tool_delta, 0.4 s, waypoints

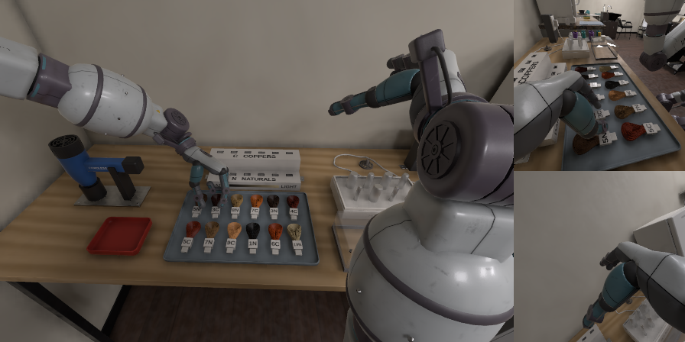R 195 139 402, -36 39 84, 80 -33 50, 119, tips 21 -14 152, 30 130 154, 6 130 155. L -134 500 467, 1 84 -54, -100 -2 -4, 18, tips 21 -31 153, 23 -85 154, 8 -54 93. Camera 541, 0 63 78, 100 0 0

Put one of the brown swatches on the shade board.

R500500500t500500500 L494489508500500500501t500500500i500500500m500500500
